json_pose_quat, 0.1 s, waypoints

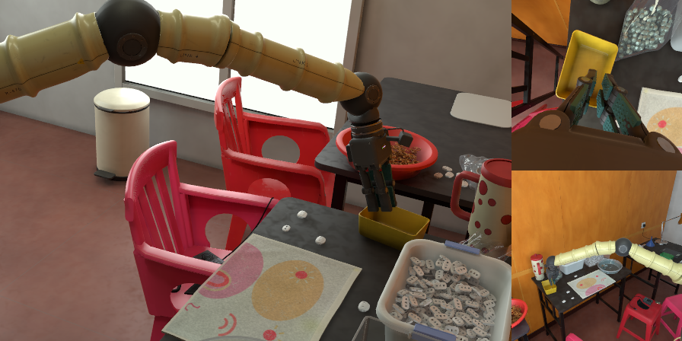R 1058 -382 89, 21 -29 -93, -81 -59 0, 13. Camera 319 -1402 764, 36 82 -45, 93 -37 7
{"arm": {"position": [1.058, -0.382, 0.089], "rotation": [0.083, 0.876, -0.447, 0.161], "gripper": 0.013}}

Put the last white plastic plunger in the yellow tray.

{"arm": {"position": [1.011, -0.363, 0.089], "rotation": [0.086, 0.868, -0.462, 0.158], "gripper": 0.045}}
